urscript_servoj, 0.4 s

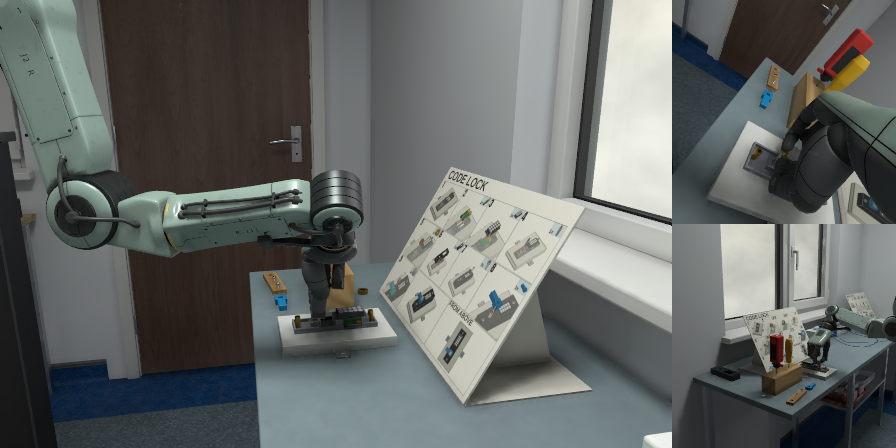R joints -5 6 93 43 -104 -91, 438 170 50, -5 9 -100, -26 96 10, 4, tips 23 39 128, 25 70 130, 8 54 76, -13 52 68. Torso joints 720. Base. Camera 624 -615 398, -18 95 -24, 98 19 -1
servoj([-0.0890, 0.0992, 1.6193, 0.7507, -1.8163, -1.5881])
rq_move(245)
set_thumb([0.023, 0.039, 0.128])
set_index([0.025, 0.070, 0.130])
set_middle([0.008, 0.054, 0.076])
set_ring([-0.013, 0.052, 0.068])
set_torso([0.720])
set_base([0.000, 0.000, 0.0000])

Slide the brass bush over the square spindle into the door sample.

servoj([-0.0887, 0.1014, 1.6519, 0.7576, -1.8431, -1.5633])
rq_move(234)
set_thumb([0.023, 0.036, 0.129])
set_index([0.024, 0.076, 0.130])
set_middle([0.008, 0.052, 0.089])
set_ring([-0.013, 0.048, 0.079])
set_base([0.000, 0.000, -0.0001])
